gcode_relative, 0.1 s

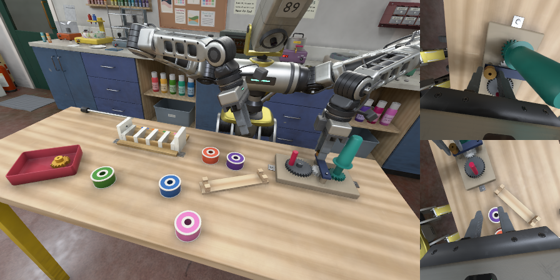R 406 -61 143, 11 43 -90, 97 -24 0, 34. L 383 183 67, 0 0 -100, 99 -17 0, 33. Base. Camera 890 -120 411, -83 -7 -56, -12 99 5

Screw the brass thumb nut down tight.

T2 G91 G1 X-1.1 Y0.6 Z0.3 A0.0 B0.0 C-11.9 S0.0
